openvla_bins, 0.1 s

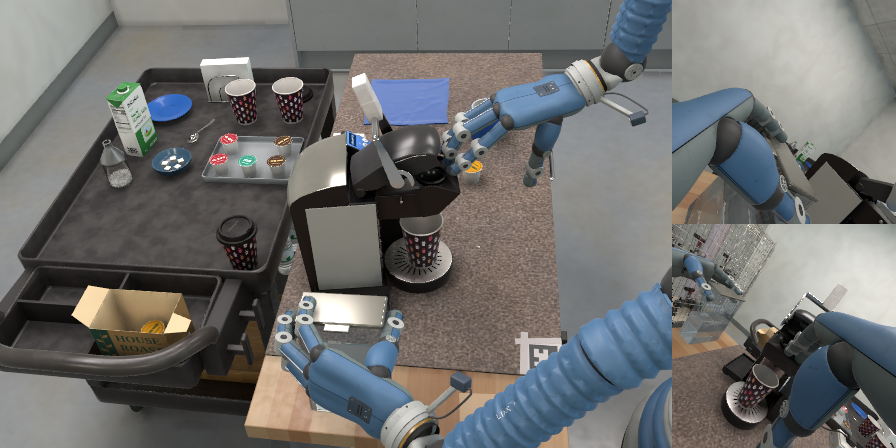R 316 -107 1441, -35 72 60, -92 -14 -37, 154, tips 26 -18 196, 37 168 198, 7 168 200, -22 168 194. L 17 155 1213, 0 -54 84, 99 11 7, 135, tips 25 9 199, 37 -138 201, 5 -165 199, -23 -161 194. Camera 1156, -10 -74 -67

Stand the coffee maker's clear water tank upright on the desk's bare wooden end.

128 128 128 128 128 128 239 128 128 128 128 128 128 128 128 128 128 128 128 128 130 128 128 128 128 199 128 128 128 128 128 128 128 128 128 128 128 128
